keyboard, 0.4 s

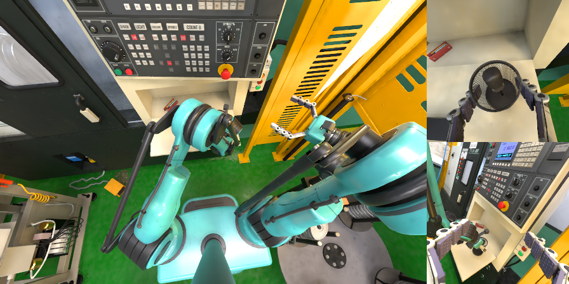R 243 489 373, -76 7 64, 62 -22 75, 116. L 33 820 560, -20 74 65, 95 0 30, 78. Camera 1713, 0 89 45, 100 0 0

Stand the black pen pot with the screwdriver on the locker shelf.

L> r6 x9
